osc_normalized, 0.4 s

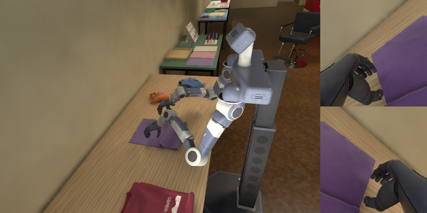R 549 -124 907, 10 0 -99, 99 1 10, 45, tips 15 17 125, 21 76 126, 4 77 125, -12 77 121, -27 79 109. L 548 128 907, 10 0 -99, -99 -1 -10, 44, tips 15 -18 124, 21 -76 125, 4 -76 125, -13 -77 121, -28 -79 110. Base. Camera 104 1086 1801, 31 -79 -54, -95 -31 -9

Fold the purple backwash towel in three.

[-0.073, 0.001, -0.041, 0.008, 0.014, 0.000, 0.07, 0.000, 0.000, 0.000, 0.000, 0.000, 0.000, 0.000, 0.000, 0.000, 0.000, 0.000, 0.000, 0.000, 0.000, 0.000, -0.075, -0.001, -0.043, -0.001, 0.014, -0.002, 0.08, 0.000, 0.000, 0.000, 0.000, 0.000, 0.000, 0.000, 0.000, 0.000, 0.000, 0.000, 0.000, 0.000, 0.000, 0.000, 0.000, 0.000, 0.000]
